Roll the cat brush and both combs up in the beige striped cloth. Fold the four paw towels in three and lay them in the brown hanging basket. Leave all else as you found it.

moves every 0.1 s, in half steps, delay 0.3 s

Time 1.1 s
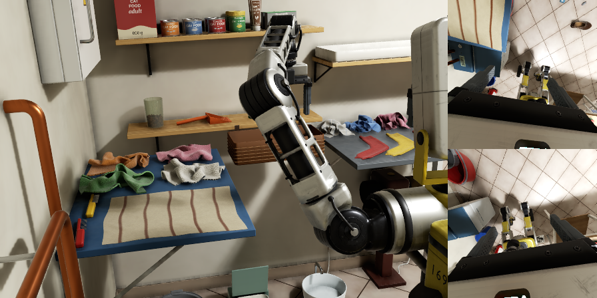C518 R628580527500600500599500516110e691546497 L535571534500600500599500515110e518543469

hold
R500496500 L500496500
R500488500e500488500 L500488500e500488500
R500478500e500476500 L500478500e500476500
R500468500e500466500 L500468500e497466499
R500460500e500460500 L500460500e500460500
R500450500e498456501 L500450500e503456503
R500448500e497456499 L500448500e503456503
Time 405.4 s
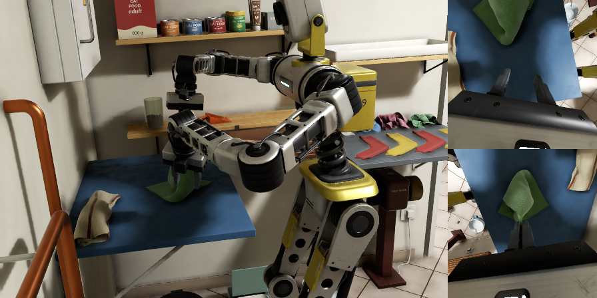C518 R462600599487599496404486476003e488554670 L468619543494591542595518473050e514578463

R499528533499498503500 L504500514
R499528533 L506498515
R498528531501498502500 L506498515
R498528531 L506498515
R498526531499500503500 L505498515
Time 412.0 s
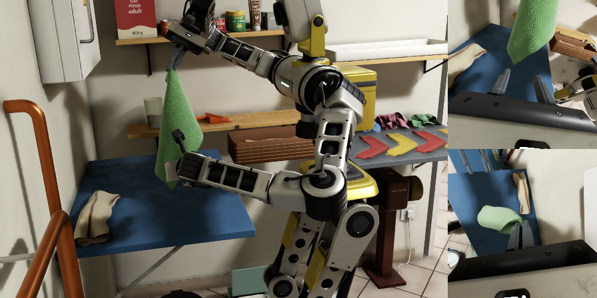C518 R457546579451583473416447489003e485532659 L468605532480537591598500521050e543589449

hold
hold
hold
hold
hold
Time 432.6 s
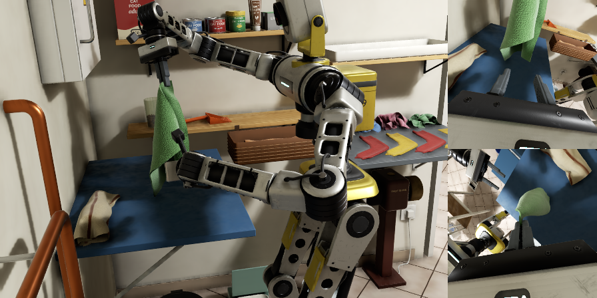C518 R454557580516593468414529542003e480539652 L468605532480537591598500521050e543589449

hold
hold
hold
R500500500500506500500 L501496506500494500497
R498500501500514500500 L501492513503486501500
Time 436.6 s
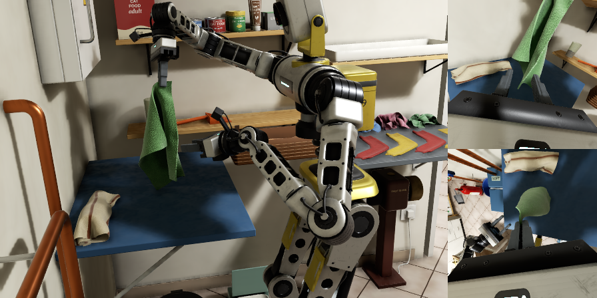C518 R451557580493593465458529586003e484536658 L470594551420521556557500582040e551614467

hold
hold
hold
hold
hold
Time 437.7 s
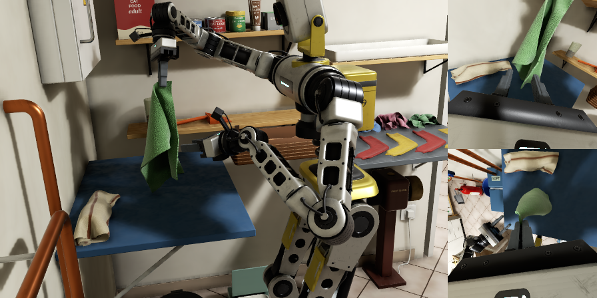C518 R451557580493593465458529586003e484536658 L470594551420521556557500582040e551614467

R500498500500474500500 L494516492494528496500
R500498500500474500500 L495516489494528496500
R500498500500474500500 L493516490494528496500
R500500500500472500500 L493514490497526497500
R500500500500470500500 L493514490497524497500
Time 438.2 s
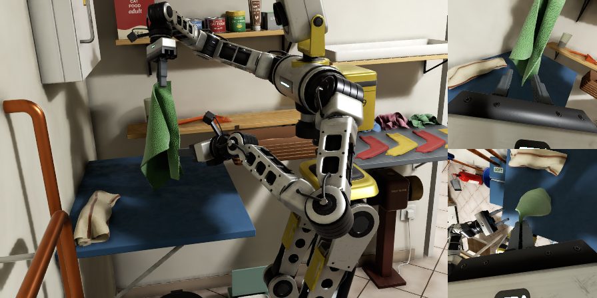C518 R451557580499593464444529578003e483537657 L468597550432525569571502570040e547601456

R502498499500468500500 L494514492494522496500
R500498500500468500500 L492514492494522496500
R500500500500468500500 L495514493494524496500
R500498500500468500500 L495512493497524497500
R500498500500468500500e495494485 L497512493497524497500
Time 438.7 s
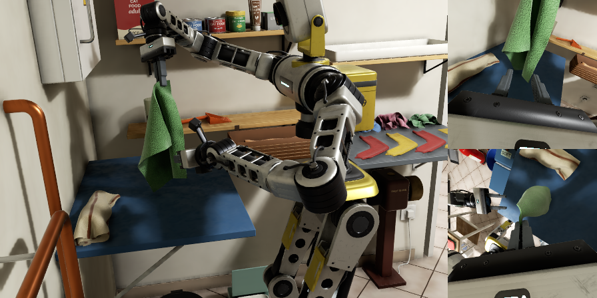C518 R451557580509593465425529560003e480538654 L466601547450531581586503552040e541583448

R500498500500470500500 L497514493495524498500
R500498500500474500500 L496512495495522498500
R500500500500480500500 L496510495497520497500
R500500500498484501500 L495510493497518497500
R500500500500484500500e502492495 L495512493497518497500
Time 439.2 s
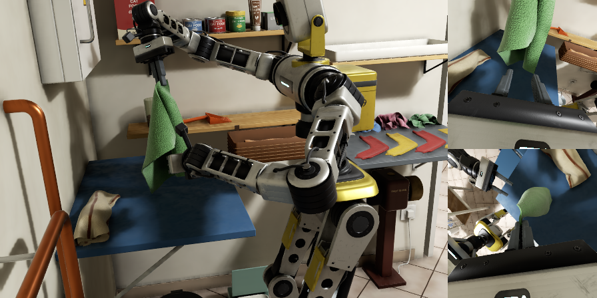C518 R451556580519593469411529535003e479538649 L465605545470536588595502532040e537585450

R500498500500482500500 L495512493495520498500e475500513
R500498500500484500500 L495510493495518498500e475496513
R500500500500490500500 L497506497497510499500e484498509
hold
hold
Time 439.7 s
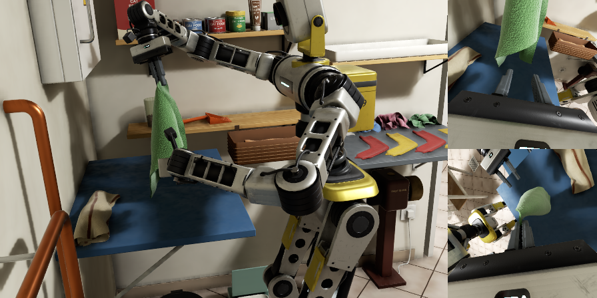C518 R451556580524593473406530519003e478537646 L463608543487540591599501514040e531587454

L500500500500500500500
L500500500
hold
hold
hold
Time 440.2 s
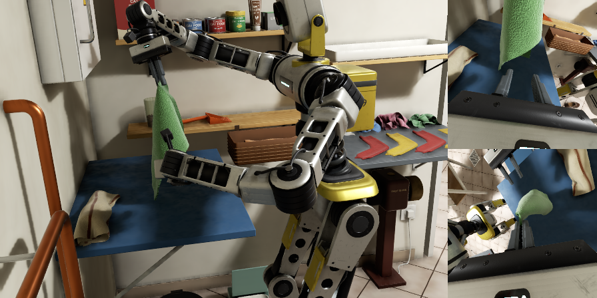C518 R451556580525593474406530515003e478536645 L463609543492541591600500509040e529587455

hold
hold
hold
hold
hold
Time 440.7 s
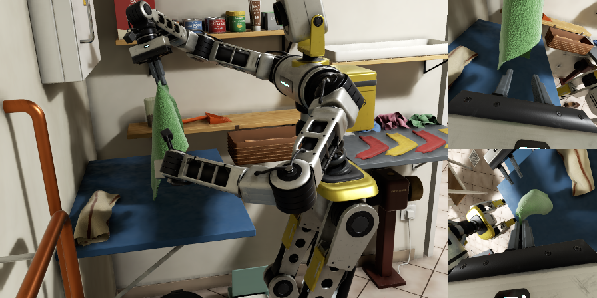C518 R451556580525593474406530515003e478536645 L463609543492541591600500509040e529587455

hold
hold
hold
hold
hold
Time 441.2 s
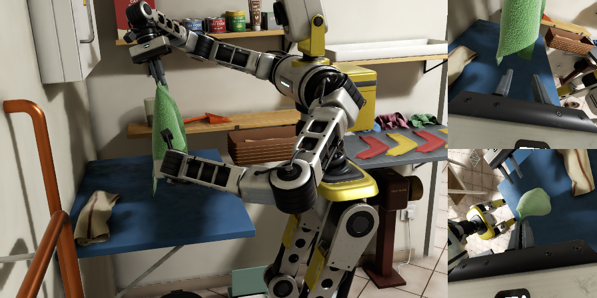C518 R451556580525593474406530515003e478536645 L463609543492541591600500509040e529587455

hold
hold
hold
hold
hold
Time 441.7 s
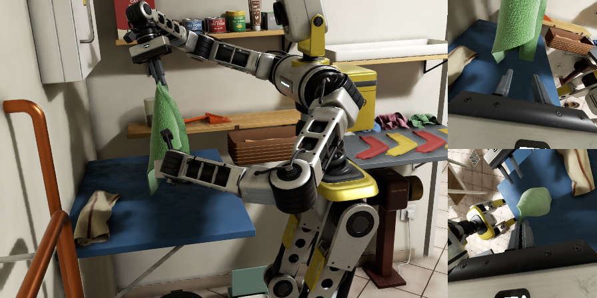C518 R451556580525593474406530515003e478536645 L463609543492541591600500509040e529587455

hold
L489508509504514498503
L477514517508528499505
L472516521511532500500
L474516520511532500503
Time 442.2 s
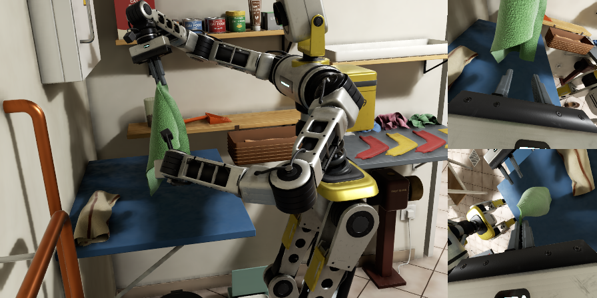C518 R451556580525593474406530515003e478536645 L463609543493541591600500508041e529587455

L477516521510532498500
L474516520510532498500
L473518518510530498500
L475516518508528499500
L485510511504518500500
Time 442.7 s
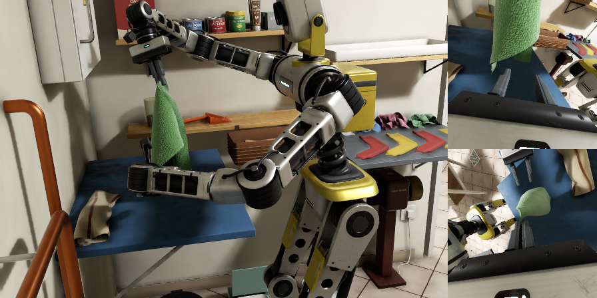C518 R451556580525593474406529515003e478536645 L456613549522531593597499477048e514591471

L495504504502508499503
hold
L499500498
hold
hold
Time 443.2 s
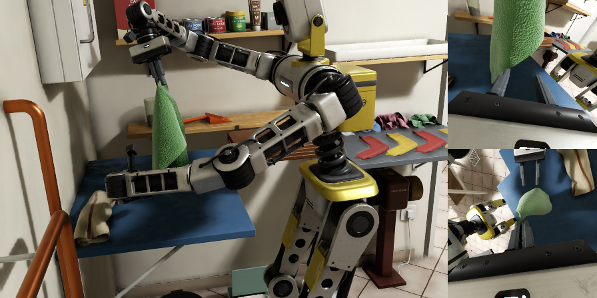C518 R451556580525593474406529515003e478536645 L452616552538525589592500460051e501588491

hold
hold
hold
L499500498
hold
hold
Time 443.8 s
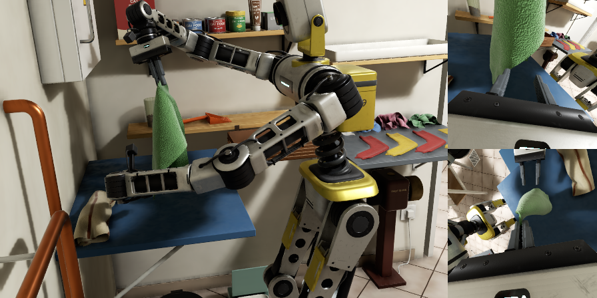C518 R451556580525593474406530515003e478536645 L452616552538526589592500461051e501588491

hold
hold
hold
hold
hold
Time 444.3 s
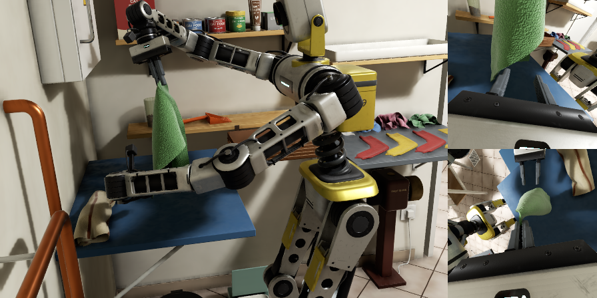C518 R451556580525593474406530515003e478536645 L452616551538526589592500461051e501588491

hold
hold
hold
hold
hold
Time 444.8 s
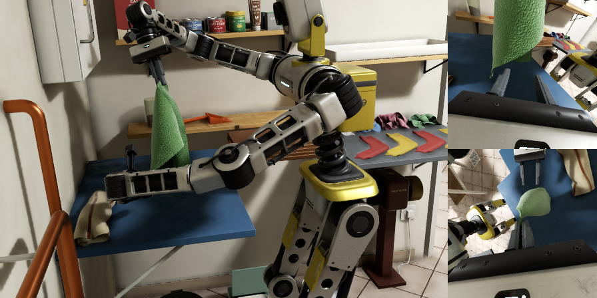C518 R451556580525593474406530515003e478536645 L452616552538526589592500461051e501588491

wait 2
R503488501e504486500 L493500505502492499497
R504478500e509474500 L490502511503484501496
R506472499e511472500 L488502512504480500500
R507472501e508476499 L488500512504480498500
R505472502 L488500512504480498500
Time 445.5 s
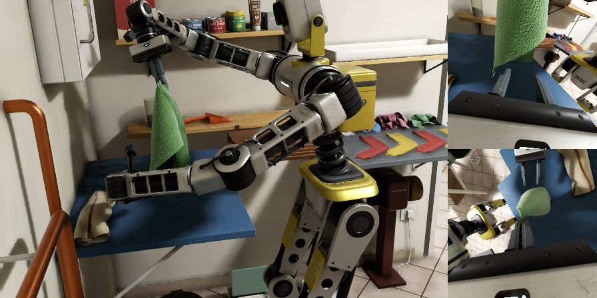C518 R452555580525593474406530515003e478535645 L451616552534525590593500464047e501589490

R505472502 L488502512504480500496
R506474499 L485502511504480500500e517512479
R506474499e509478496 L485500511504480498500
R505472502 L488500512504480498500
R505472502 L488502512504482500497
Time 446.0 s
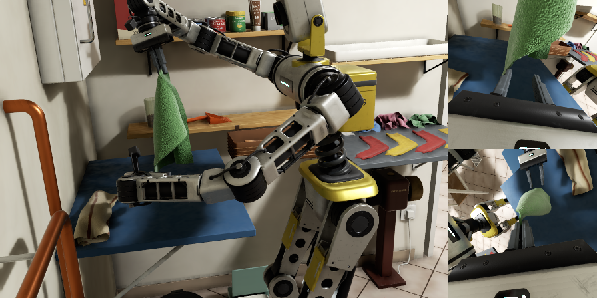C518 R453547580525593474406530515003e480530644 L448616556517521596598501482043e507594485

R506474499 L487502510504482500500
R506476499e508480494 L487500510504482498500
R504484500 L492500506502488499500
hold
L500500500
